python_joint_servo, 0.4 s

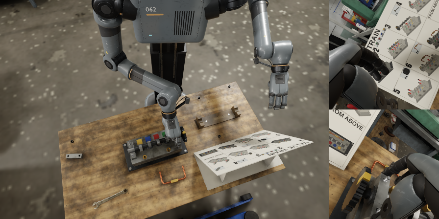R joints 2 13 -54 106 -19 -71 51, 434 22 927, 0 1 -100, 99 16 0, 60, tips 16 -6 124, 28 97 126, 6 45 64, -14 43 56. L joints -62 41 22 141 36 -31 -6, 318 457 1054, 25 24 -94, -96 21 -20, 46, tips 17 -16 123, 26 -78 124, 6 -78 125, -15 -78 121. Torso joints 829. Base. Camera 720 -25 1819, -43 0 -90, 1 100 0
right.servo_j([0.027, 0.219, -0.947, 1.845, -0.333, -1.235, 0.884])
right.gripper.move(0.060)
right.move_thumb(0.016, -0.006, 0.124)
right.move_index(0.028, 0.097, 0.126)
right.move_middle(0.006, 0.045, 0.064)
right.move_ring(-0.014, 0.043, 0.056)
left.servo_j([-1.088, 0.710, 0.391, 2.467, 0.635, -0.539, -0.112])
left.gripper.move(0.046)
left.move_thumb(0.017, -0.016, 0.123)
left.move_index(0.026, -0.078, 0.124)
left.move_middle(0.006, -0.078, 0.125)
left.move_ring(-0.015, -0.078, 0.121)
torso.move(0.829)
base.move(0.000, 0.000, 0.000)

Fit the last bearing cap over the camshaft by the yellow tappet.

right.servo_j([0.030, 0.216, -0.940, 1.895, -0.330, -1.286, 0.862])
right.move_index(0.028, 0.097, 0.127)
right.move_middle(0.006, 0.045, 0.063)
right.move_ring(-0.013, 0.043, 0.056)
left.gripper.move(0.047)
left.move_thumb(0.017, -0.015, 0.123)
left.move_index(0.026, -0.077, 0.125)
